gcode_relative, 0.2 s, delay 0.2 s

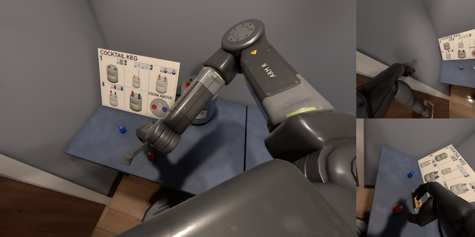R 339 -24 126, 0 -1 -100, 96 28 0, 44, tips 15 17 125, 24 76 125, 7 76 125, -10 40 66, -21 39 59. L 343 355 611, 0 0 -100, -100 0 0, 96, tips 15 12 123, 21 -106 124, 4 -106 125, -13 -107 122, -28 -104 102. Base. Head -23 54. Camera 58 -27 659, 53 -23 -81, -40 -92 0

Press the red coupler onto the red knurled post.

T1 G91 G1 X-0.7 Y0.8 Z-3.8 A0.0 B-0.2 C0.8 S44.2
T2 G91 G1 X0.1 Y-0.5 Z0.1
